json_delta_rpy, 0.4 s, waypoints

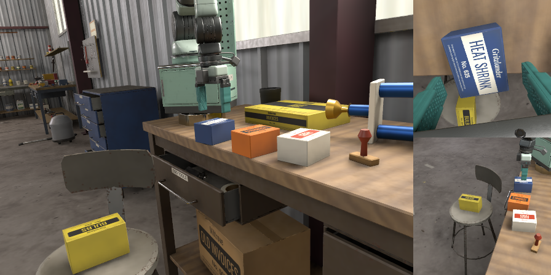R 296 170 985, 0 0 -100, 45 89 0, 94. Camera 1166 509 1122, -89 -38 -24, -37 92 -8

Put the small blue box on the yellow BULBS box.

{"arm": {"position": {"x": -3.0, "y": -4.1, "z": -80.5}, "rotation": {"roll": -0.2, "pitch": 0.1, "yaw": -0.6}}}
